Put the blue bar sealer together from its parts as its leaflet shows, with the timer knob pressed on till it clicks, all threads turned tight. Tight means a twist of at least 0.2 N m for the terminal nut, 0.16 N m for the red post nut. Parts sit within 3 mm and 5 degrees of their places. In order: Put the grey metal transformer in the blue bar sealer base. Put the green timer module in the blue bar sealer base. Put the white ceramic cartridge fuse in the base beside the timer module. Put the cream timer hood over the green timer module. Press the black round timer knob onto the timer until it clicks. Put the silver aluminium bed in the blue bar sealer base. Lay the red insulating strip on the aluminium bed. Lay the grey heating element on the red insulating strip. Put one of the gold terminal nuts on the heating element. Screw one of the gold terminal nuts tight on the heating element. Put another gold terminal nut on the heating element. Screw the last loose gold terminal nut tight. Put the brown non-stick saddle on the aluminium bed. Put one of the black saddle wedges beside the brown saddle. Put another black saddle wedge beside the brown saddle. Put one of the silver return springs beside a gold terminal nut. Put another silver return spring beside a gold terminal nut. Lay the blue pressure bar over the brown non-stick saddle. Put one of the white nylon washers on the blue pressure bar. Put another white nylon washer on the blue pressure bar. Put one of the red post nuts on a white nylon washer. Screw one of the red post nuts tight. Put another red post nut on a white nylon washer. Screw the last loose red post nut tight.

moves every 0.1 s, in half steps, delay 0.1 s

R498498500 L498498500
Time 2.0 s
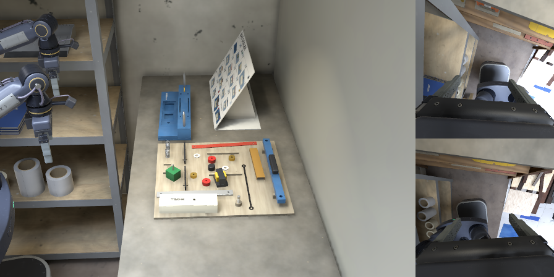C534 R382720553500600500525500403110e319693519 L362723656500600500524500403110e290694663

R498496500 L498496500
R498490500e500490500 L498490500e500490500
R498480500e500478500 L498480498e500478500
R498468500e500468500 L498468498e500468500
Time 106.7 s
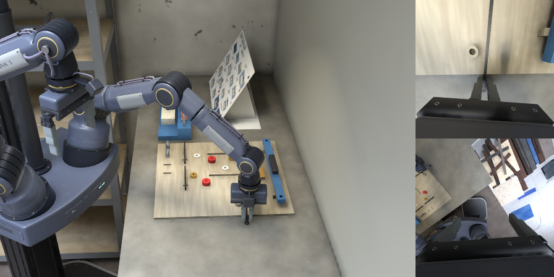C534 R424660480500600500454500411110e355634496 L531786549500600500600500494011e472682577

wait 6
L498500502
hold
hold
L498474504
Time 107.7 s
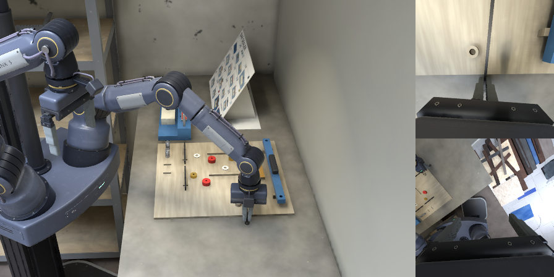C534 R424660480500600500454500411110e355634496 L531786549500600500600500494005e472682577

L495448512
L489432537
L479436566
L475452594
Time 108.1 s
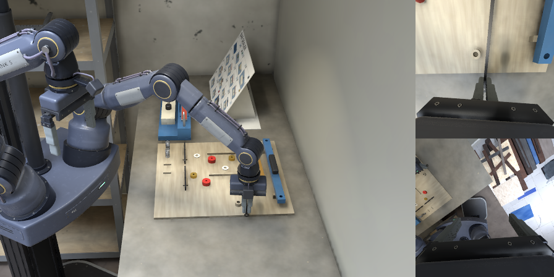C534 R424660480500600500454500411110e355634496 L530777553500600500600500494005e470675580

L468472615500498500500
L465486625
L465488627502498502500
L465490625502496502500
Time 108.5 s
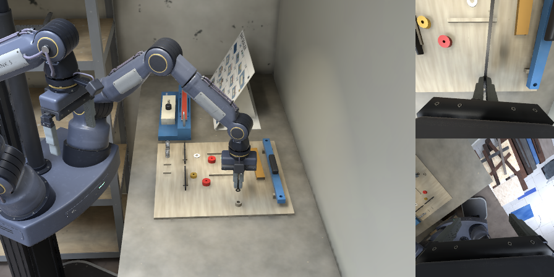C534 R424660480500600500454500411110e355634496 L523770575501600499600499495005e465661593

L465490629
L465490627500498500500
L463490627500498500500
L463490625
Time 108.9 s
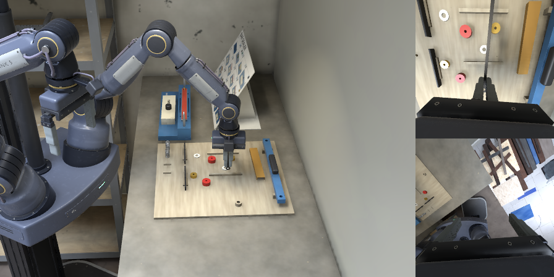C534 R424660480500600500454500411110e355634496 L516768602500600500600500497005e461653608

L463490625500498500500
L463490625500496500500
L461490623
L457490622502498500500
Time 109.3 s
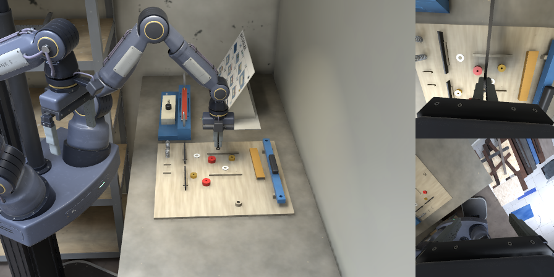C534 R424660480500600500454500411110e355634496 L508767628500600499600500498005e456649622

L455490622502498500500
L453490620
L447488622500496500500
L438488615
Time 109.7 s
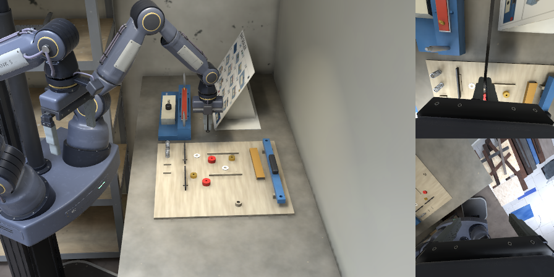C534 R424660480500600500454500411110e355634496 L499765654500600500600500500005e450647634

L430490607
L423492596502498500500
L424496582
L446510552
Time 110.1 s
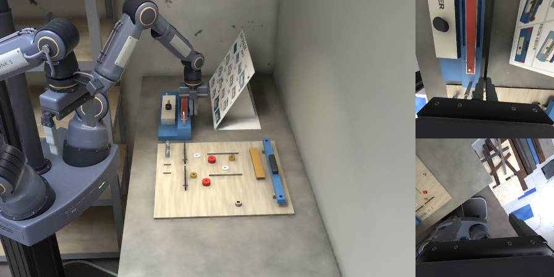C534 R424660480500600500454500411110e355634496 L484763677501600500600499502005e444646642

L468522528
L489518511
L496506502
hold
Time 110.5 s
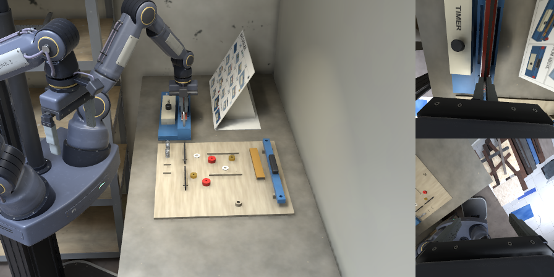C534 R424660480500600500454500411110e355634496 L476766685500600500600500502005e444648646

hold
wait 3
L498496498
hold
hold
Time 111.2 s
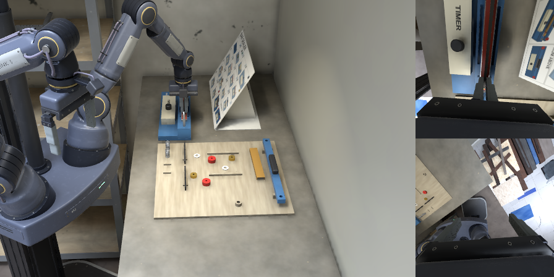C534 R424660480500600500454500411110e355634496 L476766684500600500600500502005e443647646

hold
L498502500
L498504500
L498506500498498502500
L496506500
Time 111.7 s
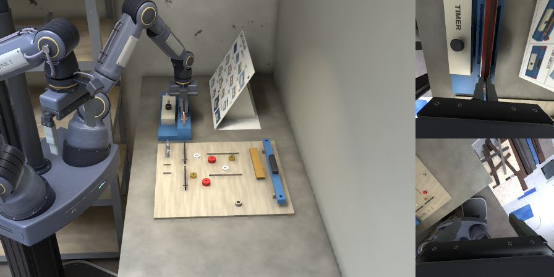C534 R424660480500600500454500411110e355634496 L476767684500600500600500502005e444648646

L496506500500500500500
L498508500
L498508498
L498508498
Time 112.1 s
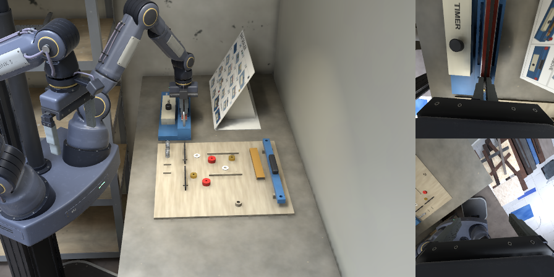C534 R424660480500600500454500411110e355634496 L476768684500600500600500503005e445649647

L498504500
hold
L498498500
hold
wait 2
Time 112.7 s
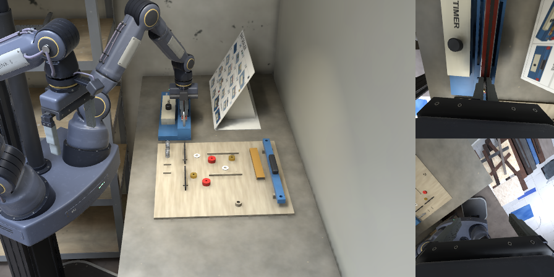C534 R424660480500600500454500411110e355634496 L476769684500600500600500503005e446649647

hold
hold
L498498500500500500510
L498498500500500500505
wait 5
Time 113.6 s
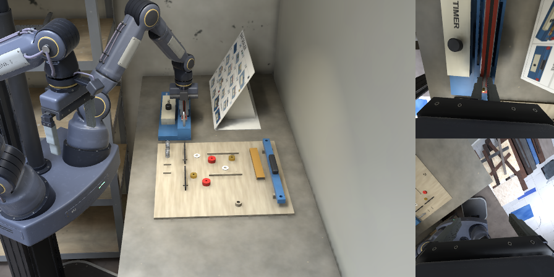C534 R424660480500600500454500411110e355634496 L477769684499600500600501503010e446649647

hold
L496480500500506500500
L496460500500516500500
L498458500500538498500
L498468500500562498500
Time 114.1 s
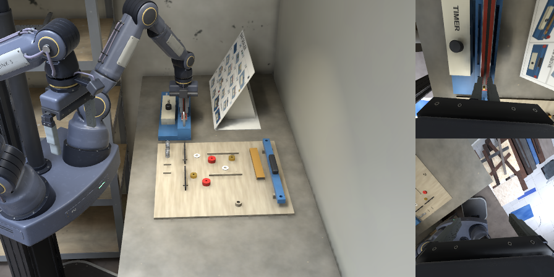C534 R424660480500600500454500411110e355634496 L476766684499600500600501497010e443647646

L496474500500572500500
L498474500500574500500
L498474498500576500500
L498474498500572500500
